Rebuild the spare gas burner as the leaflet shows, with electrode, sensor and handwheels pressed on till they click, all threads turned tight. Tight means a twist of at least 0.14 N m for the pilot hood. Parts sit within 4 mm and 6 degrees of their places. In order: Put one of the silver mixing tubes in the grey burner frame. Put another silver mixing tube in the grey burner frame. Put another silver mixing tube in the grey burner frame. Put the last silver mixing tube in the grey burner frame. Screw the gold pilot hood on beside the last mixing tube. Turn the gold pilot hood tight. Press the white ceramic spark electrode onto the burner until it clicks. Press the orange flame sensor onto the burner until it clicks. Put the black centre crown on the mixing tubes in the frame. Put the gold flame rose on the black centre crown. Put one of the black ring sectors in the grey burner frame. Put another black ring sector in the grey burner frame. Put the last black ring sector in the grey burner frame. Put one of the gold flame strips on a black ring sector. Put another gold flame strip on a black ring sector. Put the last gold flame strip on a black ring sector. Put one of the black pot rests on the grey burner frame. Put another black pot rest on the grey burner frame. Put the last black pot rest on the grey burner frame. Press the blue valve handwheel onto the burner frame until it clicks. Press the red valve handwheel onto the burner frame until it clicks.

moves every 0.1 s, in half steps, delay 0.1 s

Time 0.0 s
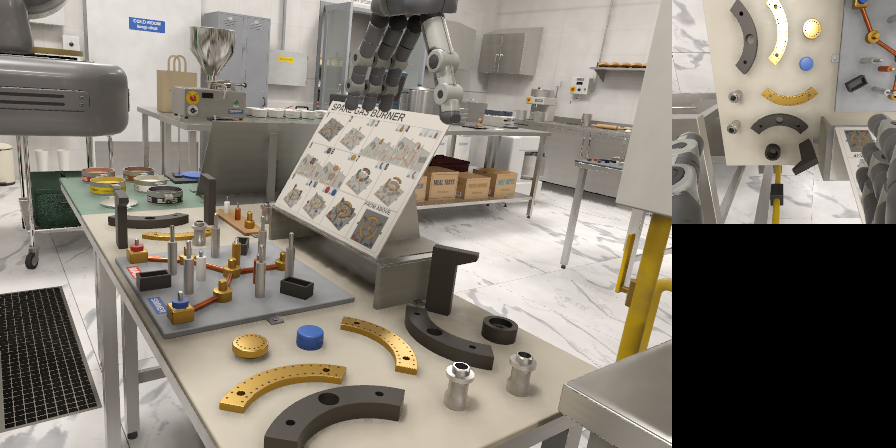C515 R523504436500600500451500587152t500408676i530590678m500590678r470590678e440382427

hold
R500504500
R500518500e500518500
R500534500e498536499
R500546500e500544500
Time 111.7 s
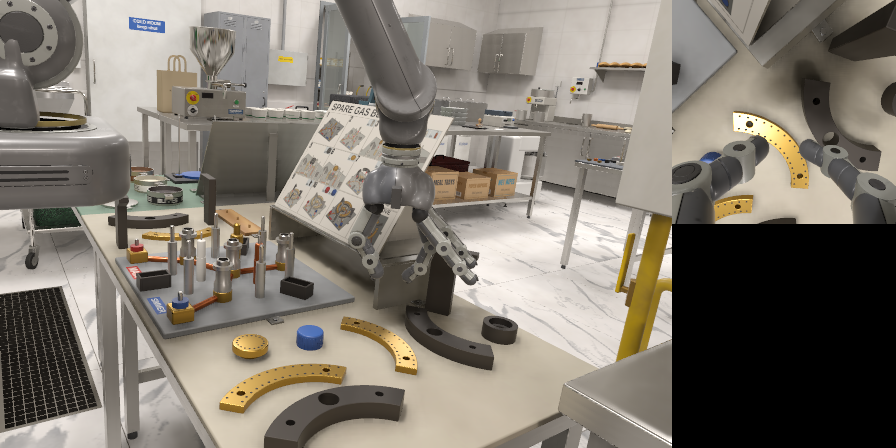C515 R534572455504600503598496481029t500473676i530625657m500526678r470622660e472428446

R607516504497508501500
R606518506497510501500
R606518506497510501500
R601518506498508499500
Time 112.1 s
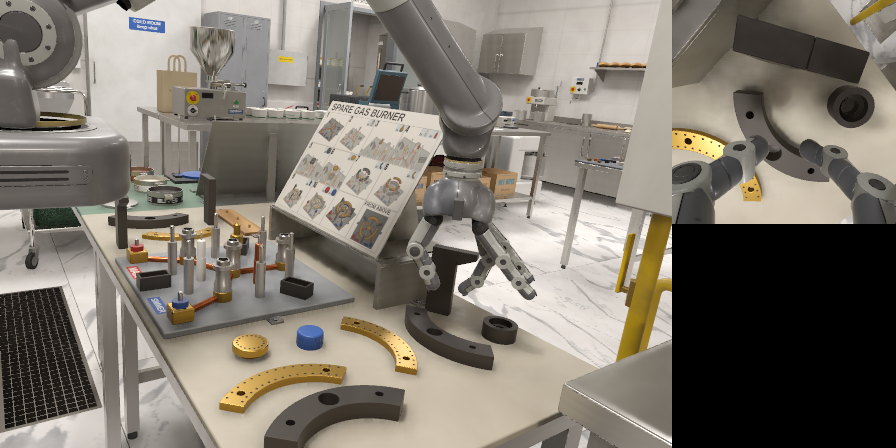C515 R558576456502600500597498474029t500473676i530625657m500526678r470622660e484445449

R595520504498506499500
R568522501
R541524503
R518514502
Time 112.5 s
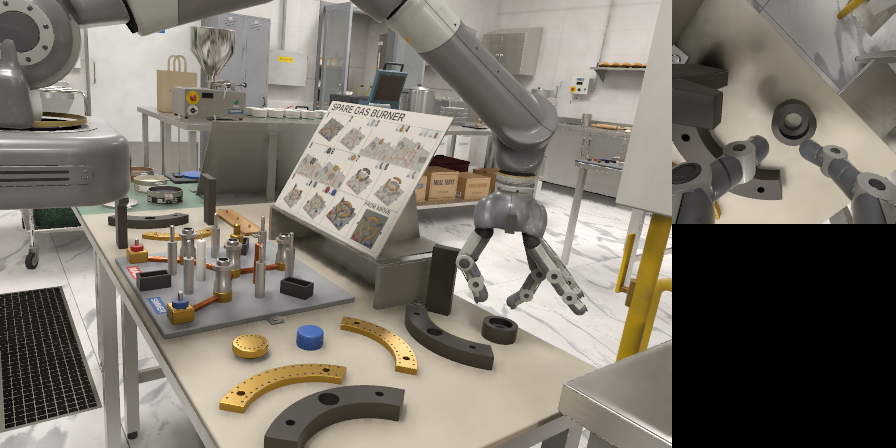C515 R576581457501600499596499470029t500473676i530625657m500526678r470622660e492461448

hold
hold
hold
R500510500t500495500m500504500
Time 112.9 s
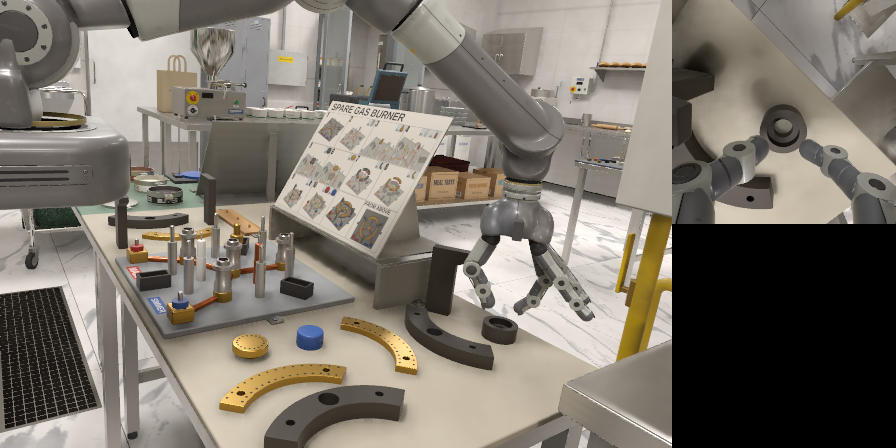C515 R577582457502600499596498471029t500473676i530625657m500526678r470622660e493461448

R500522500t500486500m500513500
R501536498t500479500m500520500
R501542498m500517500
R500538500
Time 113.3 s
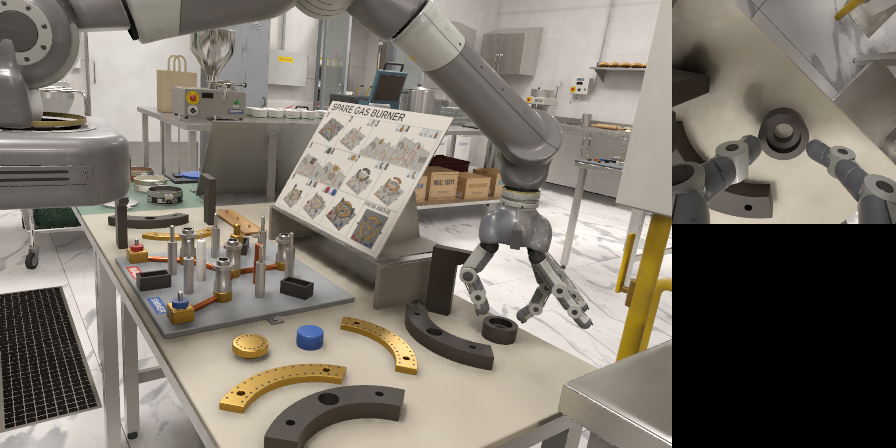C515 R578588457502600499596498471057t500459676i530625657m500540678r470622660e494466448

R500526500
R500512500
hold
hold
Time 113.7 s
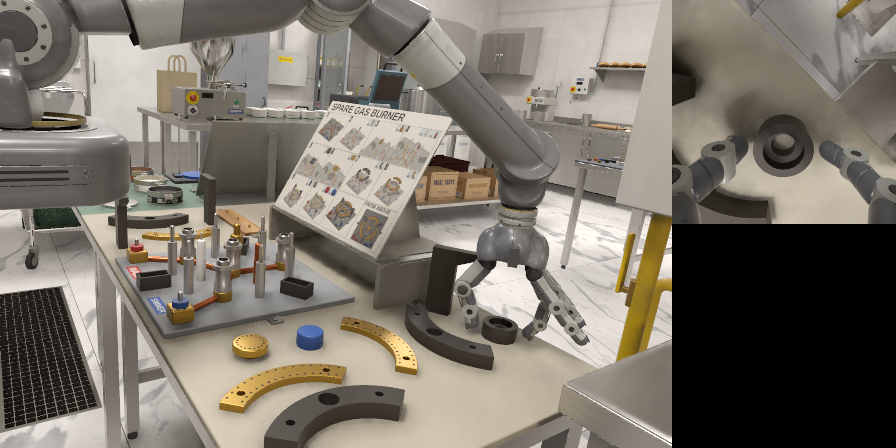C515 R578593457502600499596498471071t500452676i530625657m500546678r470622660e495468448

hold
Rt500508500m500492500r500503497
R500500500t500512500m500488500
R500502500t500503500m500496500
Rt500513498i500496503m500481496r500501499
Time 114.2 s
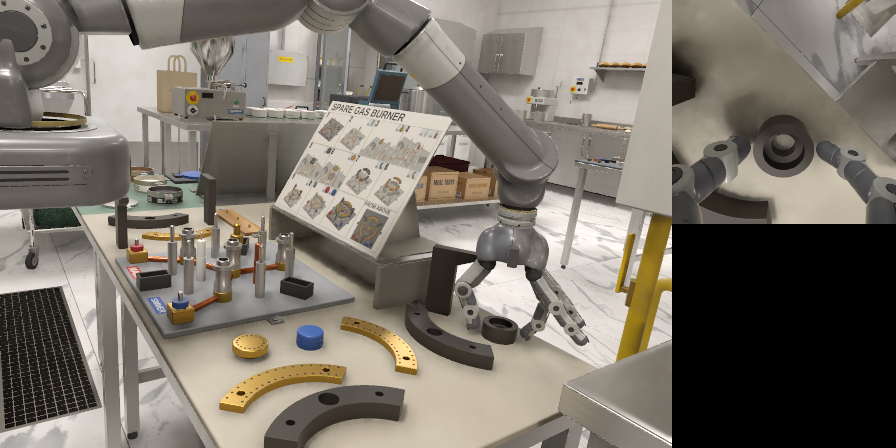C515 R578593457502600499596498471057t500459676i530625657m500539678r470621660e495468448

Rt500501500i500499500m500498500r500504497
Rt500514497i500497503m500480495r500502498
Rt500525493i500494505m500464487r500498501
Rt500533489i500492506m500453479r500492506
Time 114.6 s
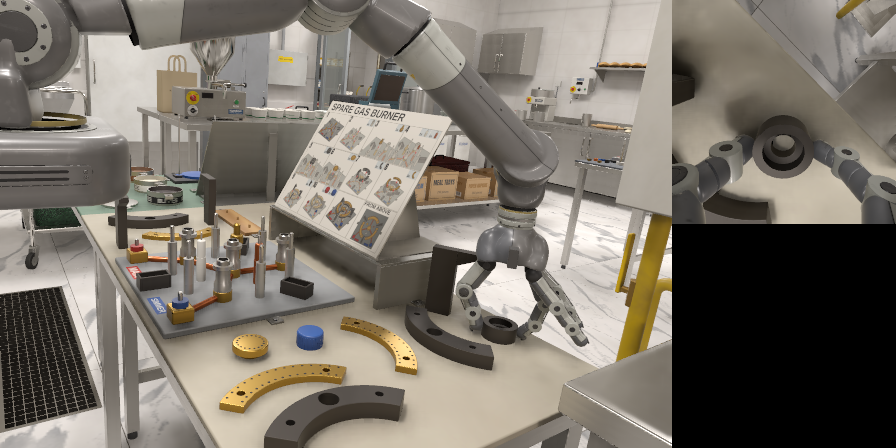C515 R578593457502600499596498471051t500461675i530623659m500536678r470622659e495468448

Rt500530490i500492506m500456481
Rt500530491i500492506m500457483r500492506
R500488500t500527492i500492505m500460485r500492505
R500472500t500526493i500492505m500461486r500492505
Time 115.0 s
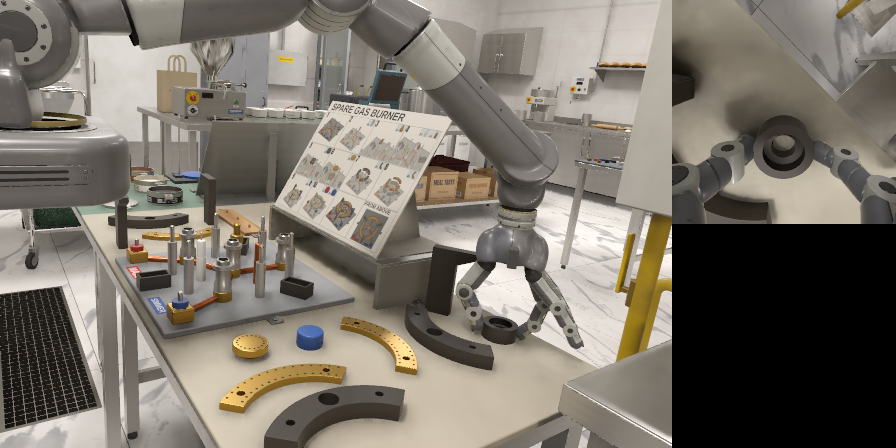C515 R578593457502600499596498471050t500462675i530611668m500535677r470612667e495468448

R490450501t500525493i500492505m500463487r500492505
R472430499t500524493i500492505m500464487r500492505
R448424500t500523494i500492505m500464488r500492505
R425436499500498500500i500493503m500465488r500491504
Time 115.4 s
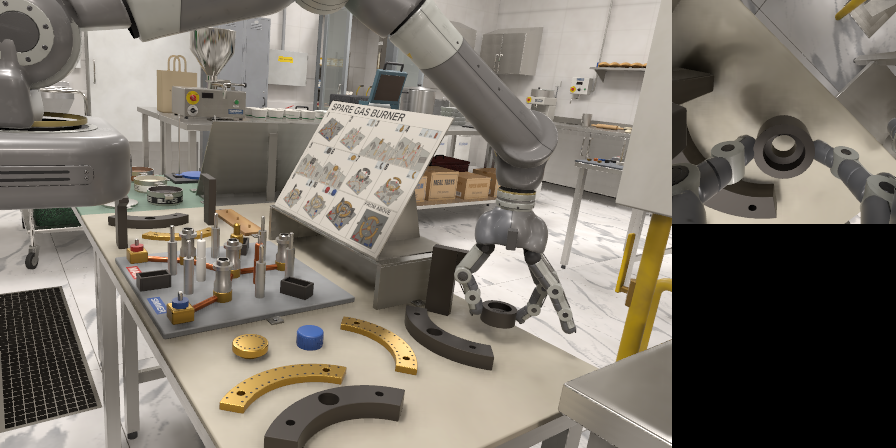C515 R571580457503600500596497471050t500462675i530601674m500535677r470602673e489453449

R407452500499494502500r500493503
R398466499499494502500t500522494i500497501m500466488r500495502
R396476499499494502500i500497501
R393482500499494502500
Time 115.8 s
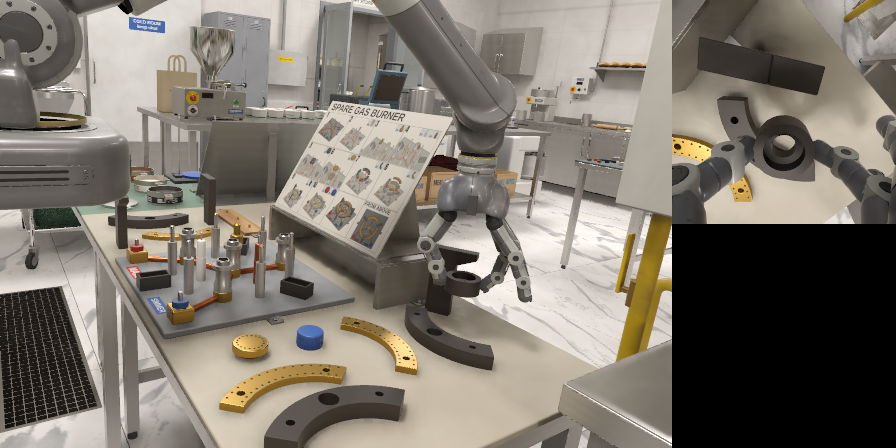C515 R550572457504600500597496475050t500462675i530596675m500535678r470595676e476434449

R393482500499494502500
R396482499500494504500
R396482502500494504500
R395482504499492502500
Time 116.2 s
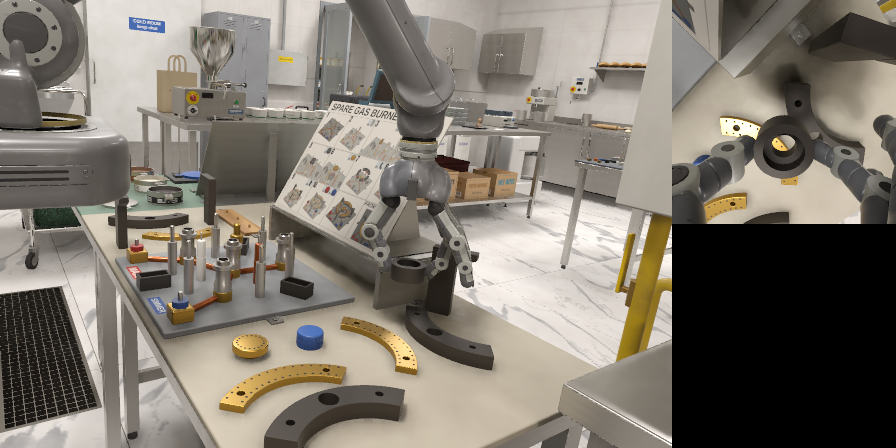C515 R529568457503600500598497479050t500462675i530594676m500535678r470595676e464421448

R396482507499492502500
R395482511499494502500
R398482515501494503500
R397480519501494503500
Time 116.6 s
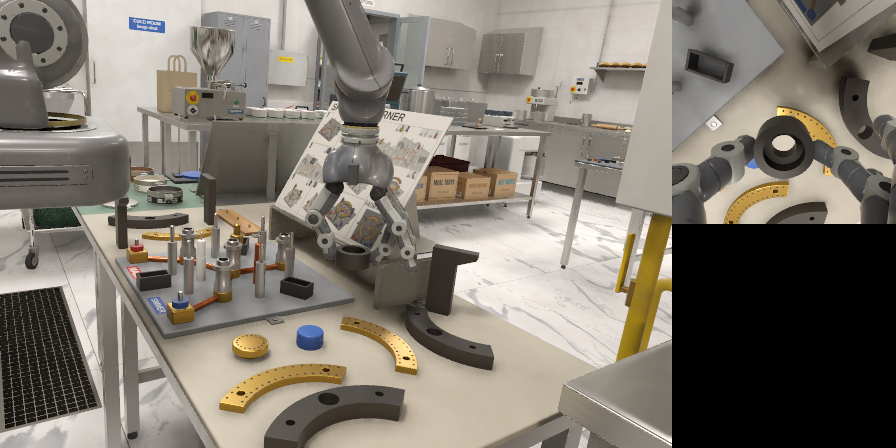C515 R506565459503600500599497484050t500462675i530594676m500535678r470595676e450412446

R400480526499494502500
R402480534499494502500
R407480545499494502500
R412480555499494502500
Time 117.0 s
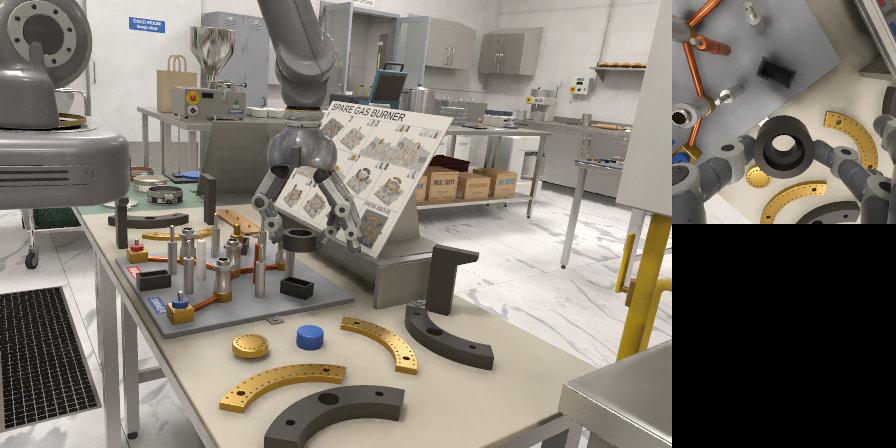C515 R484560466503600500599497489050t500462675i530594676m500535678r470595676e435405446

R422482566501494503500
R431484574501494503500
R436490580499494502500
R436498585500494500500
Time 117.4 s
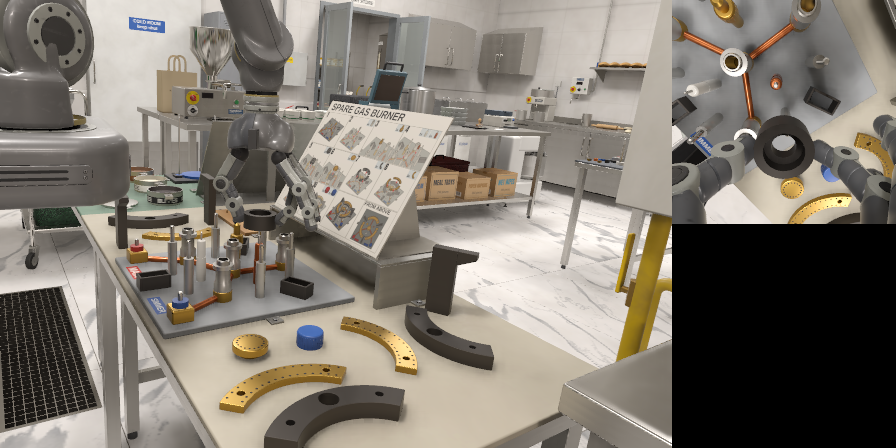C515 R467557481503600500600497493050t500462675i530594676m500535678r470595676e425404449

R441520576502496501500
R457546560
R474556536
R490546515502498501500
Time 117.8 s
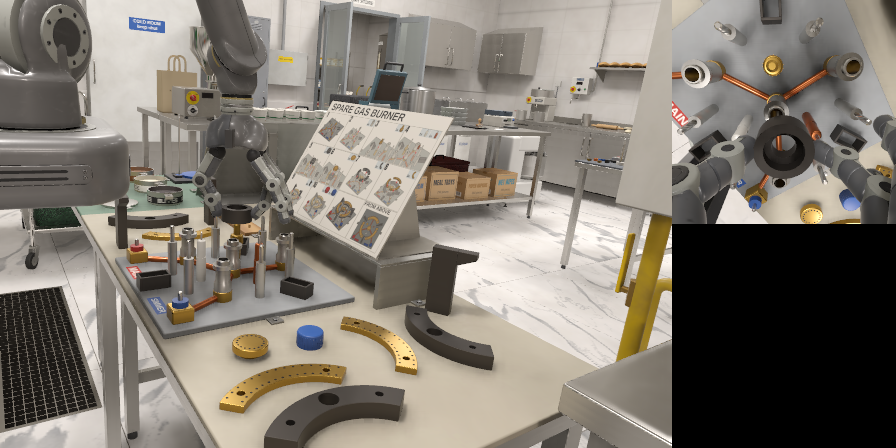C515 R455565497503600499600497495050t500462675i530594676m500535678r470595676e423409461

R497528501
R501510498
hold
hold
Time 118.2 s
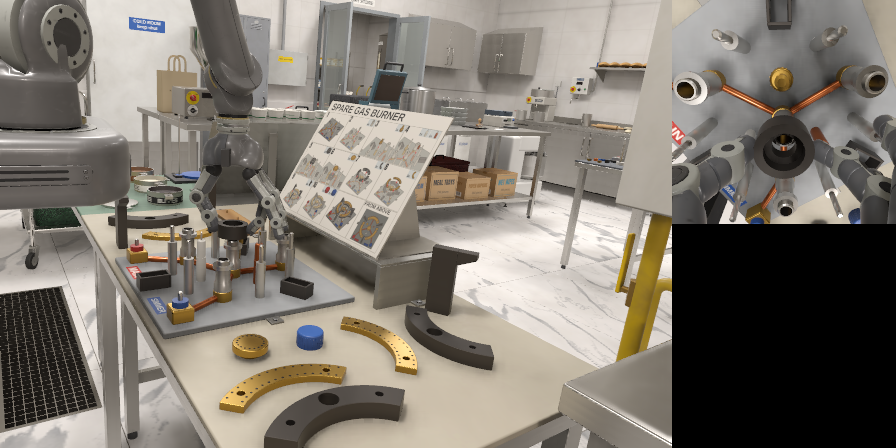C515 R454569498502600500600498496050t500462675i530594676m500535678r470595676e425412464

hold
R499502497
R498504499503500499500
R500506500
